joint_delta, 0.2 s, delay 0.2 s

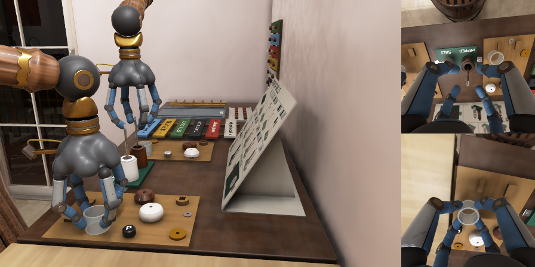R joints 63 54 -113 95 49 -74 -9, 576 -276 43, 1 0 -100, 57 82 0, 46, tips 0 -32 180, 33 0 179, 0 34 180, -33 0 179. L joints 30 74 -117 104 67 -69 33, 564 47 158, 1 0 -100, -65 76 -1, 62, tips 0 41 179, 41 0 179, 0 -41 179, -41 0 179. Torso joints 563. Base. Camera 862 -802 390, -11 95 -30, 99 11 -1

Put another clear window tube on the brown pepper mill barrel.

R488509513538505468531484t500513494i484500492m500482492r514500492 L543535514554525479485501t500500500i501500500r500500500 B500500500
